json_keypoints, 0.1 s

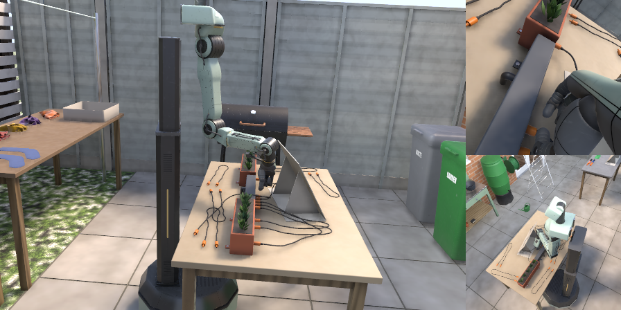R 349 -203 60, -14 -24 -96, 33 90 -28, 9, tips 20 36 129, 23 77 131, 8 52 83, -13 50 73. Base. Camera -34 -1981 803, 12 95 -30, 99 -11 5
{"arm": {"points": [366.5, -174.0, 175.1, 344.4, -216.0, 63.9, 353.9, -189.5, 55.9], "thumb": [20.2, 36.0, 128.7], "index": [23.4, 76.5, 131.1], "middle": [8.4, 52.3, 82.9], "ring": [-13.2, 50.2, 73.2]}, "base": [0.0, 0.0, 0.000]}

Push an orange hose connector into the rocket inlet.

{"arm": {"points": [364.6, -148.8, 204.4, 343.9, -189.3, 92.4, 352.9, -164.0, 85.1], "thumb": [22.0, 36.6, 128.7], "index": [23.8, 75.8, 131.2], "middle": [8.4, 52.3, 88.9], "ring": [-13.2, 49.2, 79.2]}, "base": [-0.1, 0.0, 0.000]}
